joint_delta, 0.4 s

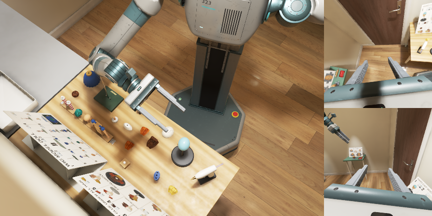R joints 30 34 -20 130 -101 58 -3, 544 -47 491, 35 91 -21, 90 -39 -19, 78. L joints 55 108 -30 140 -93 77 32, 414 506 571, 58 16 -80, -7 -97 -25, 76. Torso joints 870. Base. Camera 978 93 1423, -44 -18 -88, -32 95 -3

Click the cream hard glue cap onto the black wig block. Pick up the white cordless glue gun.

R454522442572340643799500 L436242537473476703357500 B500500500
